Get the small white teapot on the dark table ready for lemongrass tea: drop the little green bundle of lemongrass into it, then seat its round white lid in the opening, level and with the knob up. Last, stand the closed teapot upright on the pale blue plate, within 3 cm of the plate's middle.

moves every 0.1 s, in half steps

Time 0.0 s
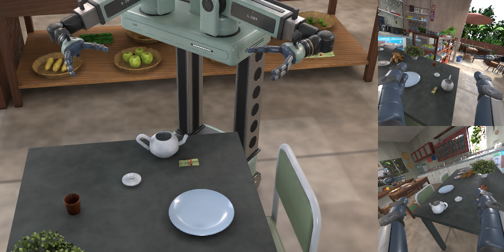C535 R410708666561507421423529443126t500425646i512574647m488574647e392698728 L561693632410508457456486589126t500575645i512426647m488426647e596685675

L498498500t500499500i500501500m500501500
L490502496502502496500t500488500i500512500m500512500
R498498500 L476506489508504490500i500512500m500512500
R498498500 L459514480513506482500t500489500i500511500m500511500
L441520474519510475500t500493500i500511500m500511500
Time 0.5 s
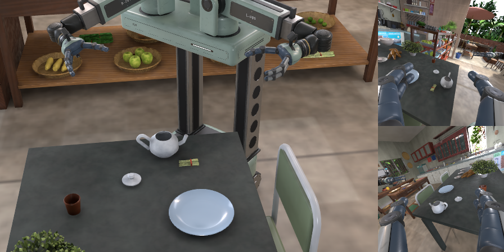C535 R410708666561507421423528443126t500425646i512574647m488574647e392698728 L556695630410515460458485589105t500562646i512439647m488439647e594684672

L431528469521512469500t500494500i500511500m500511500
L425532467521512465500t500495500i500511500m500511500
L425538465521512463500t500494500i500511500m500511500
L425540465519512461500t500493500i500511500m500511500
L427544465517514461500t500492500i500511500m500511500
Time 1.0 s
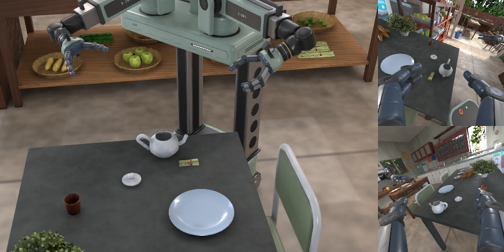C535 R410708666561507421423529443126t500425646i512574647m488574647e392698728 L540704622415545473462481590079t500552646i512457647m488457647e580677661

L427548467517514461500t500491500i500512500m500512500
L429554467515512461500t500491500i500512500m500512500
L431558469514512458500t500491500i500505500m500505500
L433562470514512458500t500492500i500505500m500505500
L435566472512512458500t500489500i500504500m500504500
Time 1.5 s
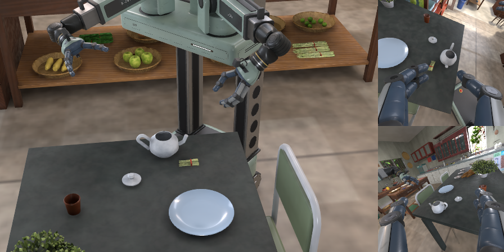C535 R410708666561507421423529443126t500425646i512574647m488574647e392698728 L525717616430571488465481592054t500539646i512468647m488468647e562674648

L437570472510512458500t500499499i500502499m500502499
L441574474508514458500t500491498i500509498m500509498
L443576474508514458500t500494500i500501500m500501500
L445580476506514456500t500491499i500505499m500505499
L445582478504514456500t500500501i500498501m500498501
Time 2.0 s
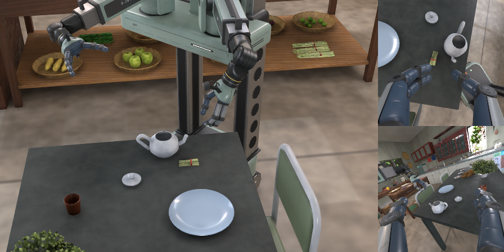C535 R410708666561507421423529443126t500425646i512574647m488574647e392698728 L513735610455589499470486594037t500529645i512474646m488474646e541678637

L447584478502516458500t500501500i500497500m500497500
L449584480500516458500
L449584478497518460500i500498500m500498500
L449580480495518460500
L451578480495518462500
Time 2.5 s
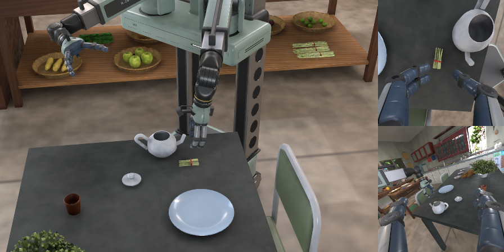C535 R410708666561507421423529443126t500425646i512574647m488574647e392698728 L503754606485599502479494598042t500531645i512471646m488471646e518689630

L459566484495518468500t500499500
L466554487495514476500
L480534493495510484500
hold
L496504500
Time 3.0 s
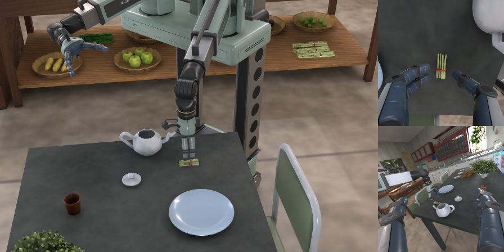C535 R410708666561507421423529443126t500425646i512574647m488574647e392698728 L498763604500600500487500599042t500530645i512471646m488471646e504697628

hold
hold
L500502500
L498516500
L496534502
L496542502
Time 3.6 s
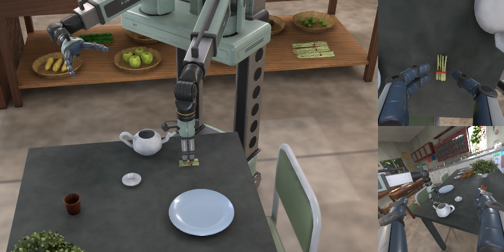C535 R410708666561507421423529443126t500425646i512574647m488574647e392698728 L497766604500600500487500599042t500530645i512471646m488471646e504699628

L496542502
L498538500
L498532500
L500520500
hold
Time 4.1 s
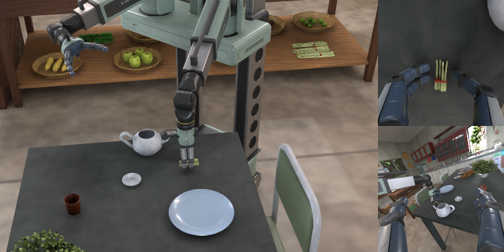C535 R410708666561507421423529443126t500425646i512574647m488574647e392698728 L497773604500600500487500599042t500530645i512471646m488471646e503705627

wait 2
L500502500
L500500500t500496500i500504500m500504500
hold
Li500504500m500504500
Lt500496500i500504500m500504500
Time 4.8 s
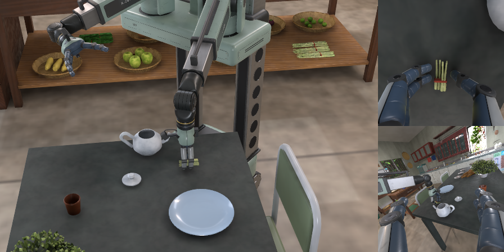C535 R410708666561507421423529443126t500425646i512574647m488574647e392698728 L497773604500600500487500599035t500527645i512475646m488475646e503705627

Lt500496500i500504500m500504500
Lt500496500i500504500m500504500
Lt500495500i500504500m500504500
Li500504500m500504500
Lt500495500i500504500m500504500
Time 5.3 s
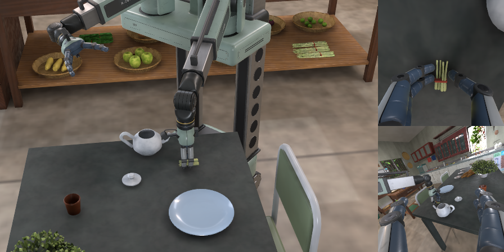C535 R410708666561507421423529443126t500425646i512574647m488574647e392698728 L497773604500600500487500599025t500523645i512480646m488480646e503705627

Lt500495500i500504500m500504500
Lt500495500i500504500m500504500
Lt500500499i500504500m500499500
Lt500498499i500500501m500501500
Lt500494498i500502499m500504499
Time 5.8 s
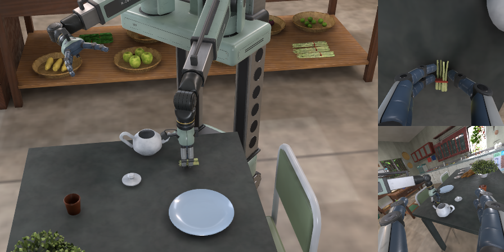C535 R410708666561507421423529443126t500425646i512574647m488574647e392698728 L497773604500600500487500599022t500522645i512484647m488482647e503705627

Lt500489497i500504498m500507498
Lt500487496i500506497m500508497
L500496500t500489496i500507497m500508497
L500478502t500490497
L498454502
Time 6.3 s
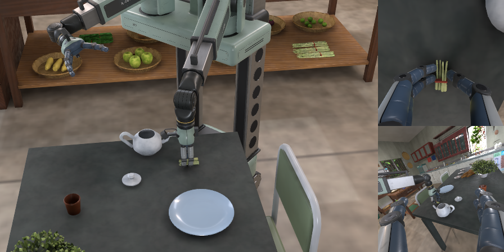C535 R410708666561507421423529443126t500425646i512574647m488574647e392698728 L497772604500600500487500599019t500520645i512484646m488482646e503705627

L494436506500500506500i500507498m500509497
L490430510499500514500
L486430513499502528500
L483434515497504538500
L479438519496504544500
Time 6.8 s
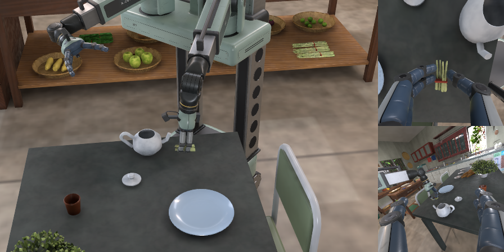C535 R410708666561507421423529443126t500425646i512574647m488574647e392698728 L494757606483599499489499599019t500520645i512484646m488482646e508694631

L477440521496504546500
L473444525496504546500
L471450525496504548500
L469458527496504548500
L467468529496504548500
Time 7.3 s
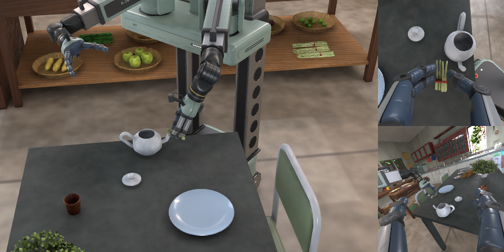C535 R410708666561507421423529443126t500425646i512574647m488574647e392698728 L488747611453588497492499600019t500520645i512484646m488482646e519689638

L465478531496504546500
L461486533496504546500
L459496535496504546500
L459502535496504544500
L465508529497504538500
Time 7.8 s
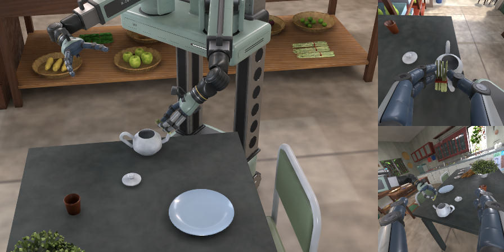C535 R410708666561507421423529443126t500425646i512574647m488574647e392698728 L478744619424565496495500600019t500520645i512484646m488482646e525697645

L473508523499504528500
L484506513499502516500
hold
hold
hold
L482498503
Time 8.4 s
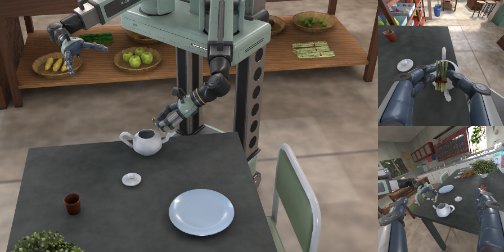C535 R410708666561507421423529443126t500425646i512574647m488574647e392698728 L475745621418558497496500600019t500520645i512484646m488482646e526702647

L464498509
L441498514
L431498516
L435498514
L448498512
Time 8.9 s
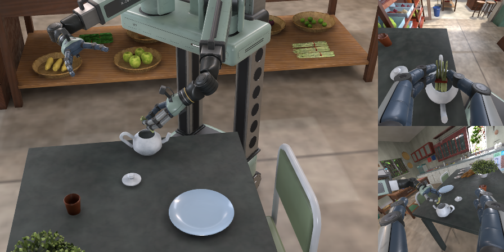C535 R410708666561507421423529443126t500425646i512574647m488574647e392698728 L463745624419558497496500600019t500520645i512484646m488482646e517702649

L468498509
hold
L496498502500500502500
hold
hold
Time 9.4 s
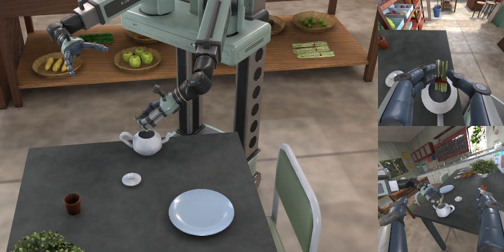C535 R410708666561507421423529443126t500425646i512574647m488574647e392698728 L459745625418557497496500600019t500520645i512484646m488482646e514702650

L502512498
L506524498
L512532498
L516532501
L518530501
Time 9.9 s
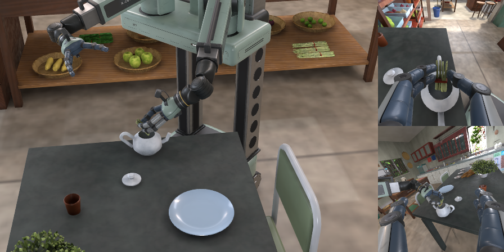C535 R410708666561507421423529443126t500425646i512574647m488574647e392698728 L461750624418557497496500600019t500520645i512484646m488482646e516706650

L518526501
L512518500
Lt500493498i500506498m500507498
Lt500498499i500502499m500502499
Lt500501500i500499500m500499500
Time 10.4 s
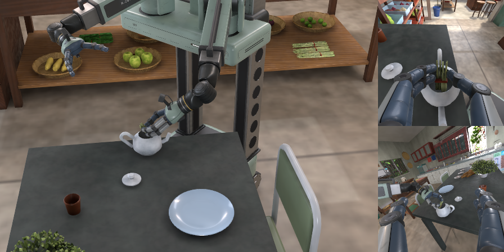C535 R410708666561507421423529443126t500425646i512574647m488574647e392698728 L463753625418557497496500600020t500520645i512484646m488482646e517709649

Lt500503500i500497500m500497500
Lt500505500i500495500m500495500
Lt500510500i500489500m500489500
Lt500507500m500491500
hold
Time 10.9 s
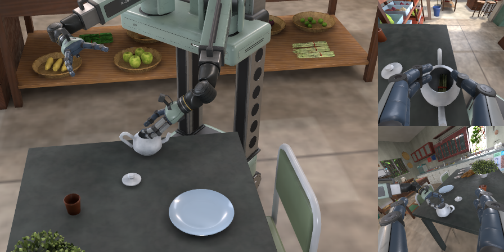C535 R410708666561507421423529443126t500425646i512574647m488574647e392698728 L463753625418557497496500600039t500529646i512474646m488473646e517709649

Lm500498500
hold
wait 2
L500478498
L498462492498498498500t500499500
L493462466494492496500t500496499i500502500m500503500
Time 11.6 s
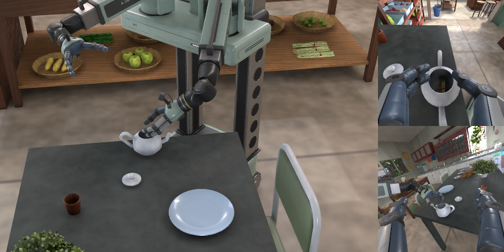C535 R410708666561507421423529443126t500425646i512574647m488574647e392698728 L463751624418557497496500600042t500530645i512471646m488471646e517707649

L486480439490486492500t500499500i500499500m500500501
L479506413486480489500i500500501m500501500
L476526401482476489500
L476538395480474487500i500501500
L476542395480474487500
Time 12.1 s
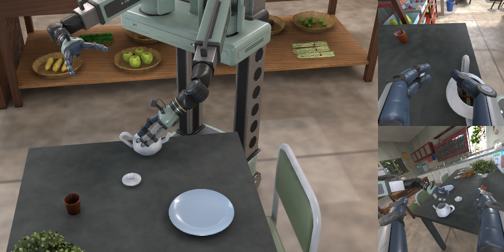C535 R410708666561507421423529443126t500425646i512574647m488574647e392698728 L459752606424562480483511598040t500529645i512471647m488472647e511706642

L478542399482474487500
L479540405482476489500
L483532421486480491500
L486522441488486494500
L491512466494490496500
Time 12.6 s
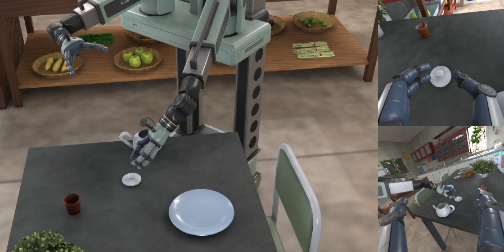C535 R410708666561507421423529443126t500425646i512574647m488574647e392698728 L455760587434564462469523592039t500529645i512472646m488472646e503712633

hold
hold
hold
hold
L494514498
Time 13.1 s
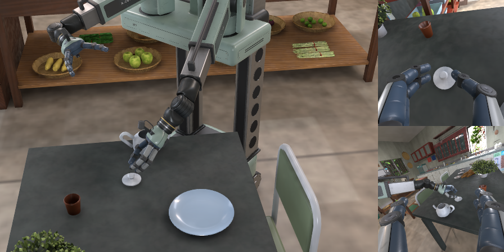C535 R410708666561507421423529443126t500425646i512574647m488574647e392698728 L455761585435564459467524591039t500529645i512472646m488472646e501713632

L488528496
L484536493
L486534493
L490530494
L492526498
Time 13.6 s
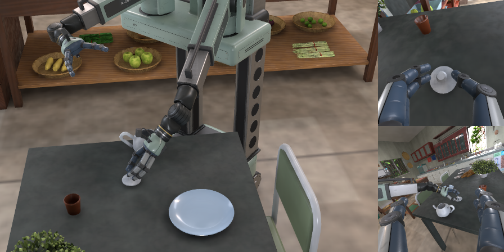C535 R410708666561507421423529443126t500425646i512574647m488574647e392698728 L452768583435564459467524591039t500529645i512472646m488472646e499719631

L496518498
hold
hold
L500498500
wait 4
L500496500
hold
hold
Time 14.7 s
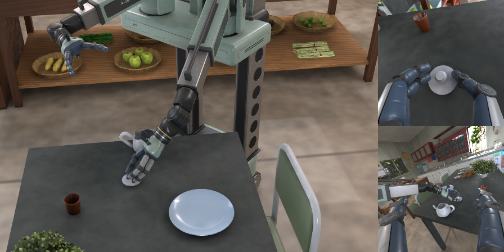C535 R410708666561507421423529443126t500425646i512574647m488574647e392698728 L452770583435564459467524591039t500529645i512472646m488472646e499720630

hold
Lt500495500i500505500m500505500
hold
Lt500495500m500505500
Lt500495500i500505500m500505500
Lt500495500i500505500m500505500
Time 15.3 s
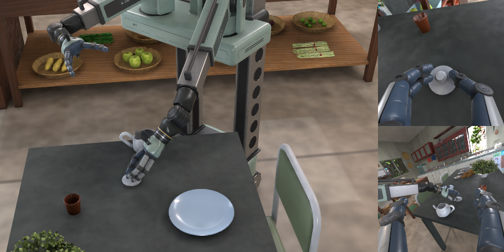C535 R410708666561507421423529443126t500425646i512574647m488574647e392698728 L452770583435564459467524591028t500523645i512478646m488478646e499720630

Lt500495500m500505500
Lt500495500i500505500m500505500
Lt500495500i500505500m500505500
Lt500501500m500500499
Lt500501500i500505500m500499500
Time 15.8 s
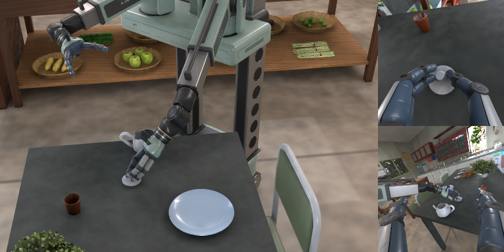C535 R410708666561507421423529443126t500425646i512574647m488574647e392698728 L452770583435564459467524591017t500518646i512485646m488482647e499720630

Li500505500
Li500505500
Li500505500
Li500505500m500501500
Li500505500
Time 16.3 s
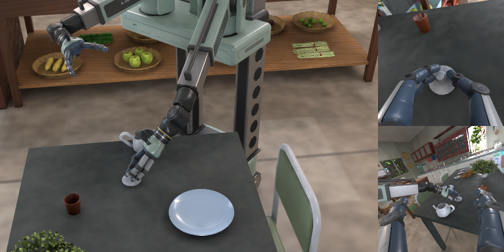C535 R410708666561507421423529443126t500425646i512574647m488574647e392698728 L452770583435564459467524591015t500519646i512492647m488481647e499720630

Lt500498500i500501500
Lt500494499i500502499m500504499
Lt500491497i500504498m500507498
L500496500t500491496i500505497m500508497
L500476502i500504498m500509497
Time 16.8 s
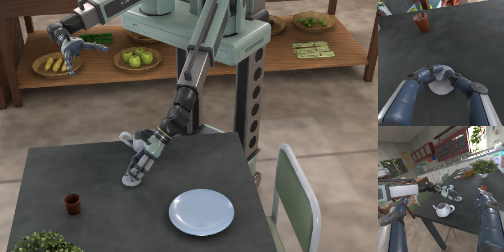C535 R410708666561507421423529443126t500425646i512574647m488574647e392698728 L452770583435564459467524591009t500515645i512496645m488482647e499720630

L502454506500502500500t500493497i500503499m500510497
L503438516500508500500i500501500
L509436530500516500500
L514440549500526500500
L518446565500536500500
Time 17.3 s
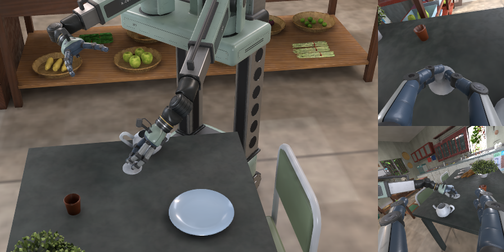C535 R410708666561507421423529443126t500425646i512574647m488574647e392698728 L453759588432564465474525593008t500515645i512498644m488482647e501711632

L521450577500544500500
L523454581500546500500
L523456581500546500500
L521460577500542500500
L516466565500536500500
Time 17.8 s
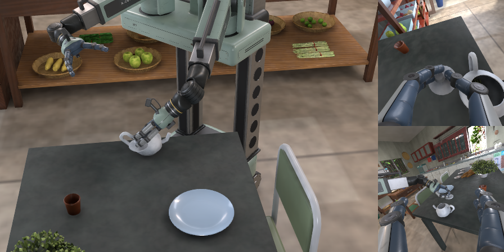C535 R410708666561507421423529443126t500425646i512574647m488574647e392698728 L457749605425565487505525597008t500515645i512498644m488482647e509703637

L512474548500528500500
L507484528
L503492514502508500500
hold
Lt500493498i500499500m500511496
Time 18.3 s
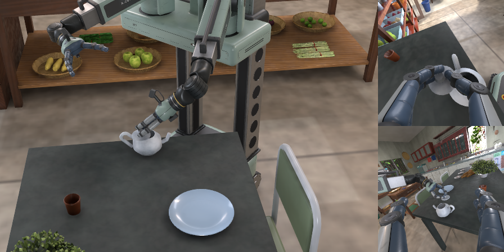C535 R410708666561507421423529443126t500425646i512574647m488574647e392698728 L459745612424565497517525595008t500515645i512498644m488482647e511700638

hold
L500500504
L505502522i500502500m500510497
L510504546
L516506567
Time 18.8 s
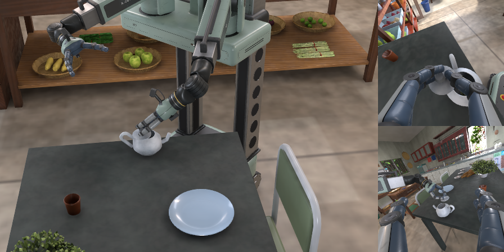C535 R410708666561507421423529443126t500425646i512574647m488574647e392698728 L460746615424564497517525595008t500515645i512499644m488482647e512700641

L515510573
L512522554
L507532532
L502534512
L500528502
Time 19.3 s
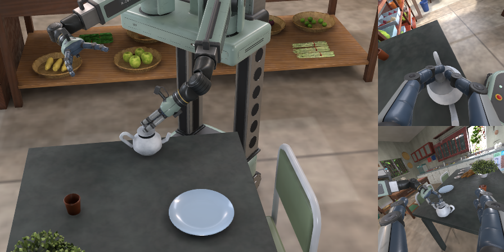C535 R410708666561507421423529443126t500425646i512574647m488574647e392698728 L462751626424564497517525595007t500515645i512499644m488482647e514704651

L500518500
hold
hold
Lt500495498m500508498
Lt500498499m500503499
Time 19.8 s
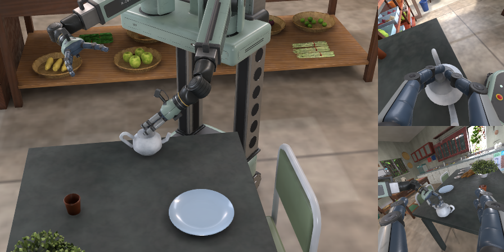C535 R410708666561507421423529443126t500425646i512574647m488574647e392698728 L462753626424564497517525595008t500515645i512499644m488482647e514705651

Lt500501500i500499500m500499500
Lt500503500i500496500m500497500
Lt500505500i500494500m500495500
Lt500516500i500478502m500484500
Lt500512500i500476502m500489500
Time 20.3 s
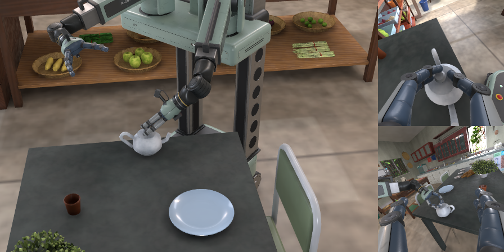C535 R410708666561507421423529443126t500425646i512574647m488574647e392698728 L462753626424564497517525595016t500520645i512495644m488478647e514705651

Lt500507500i500480502m500495500
hold
Li500495500
Lm500501500
hold
hold
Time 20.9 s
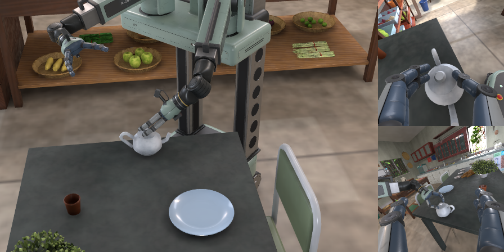C535 R410708666561507421423529443126t500425646i512574647m488574647e392698728 L462753626424564497517525595042t500530646i512471646m488470647e514705651

L504476500
L512454500502498500500t500506500i500494501m500495500
L534452501510490500500t500518500i500482501m500483500
L558468500522482501500t500529500i500471500m500472500
L578490499530476501500t500535499i500464499m500465499
